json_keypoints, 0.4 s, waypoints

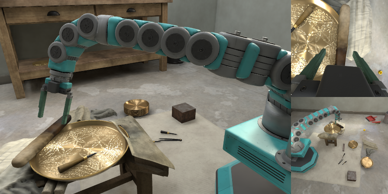R 513 654 393, -8 35 -93, 62 75 23, 80. Camera -249 678 757, 81 -43 -40, -48 -88 -3
{"arm": {"points": [521.9, 612.2, 505.5, 481.6, 616.7, 382.0, 544.0, 691.4, 404.8]}}

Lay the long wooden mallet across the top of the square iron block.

{"arm": {"points": [522.2, 639.2, 455.3, 482.0, 645.3, 331.8, 544.3, 719.8, 355.7]}}
